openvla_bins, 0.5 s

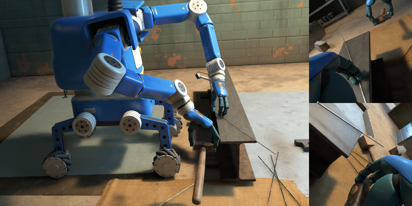R 176 152 1244, 0 97 25, 96 7 -26, 58, tips 14 11 125, 25 79 125, -1 89 126. L 288 38 1539, -11 97 20, -30 -23 93, 59, tips 15 -10 125, 21 -84 125, 3 -85 124. Base. Camera 784, -8 -94 -33

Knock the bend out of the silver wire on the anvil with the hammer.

127 128 128 128 128 128 114 128 128 128 128 128 128 128 128 128 137 123 128 135 137 134 158 128 128 128 128 127 128 128 128 128 128 128 128
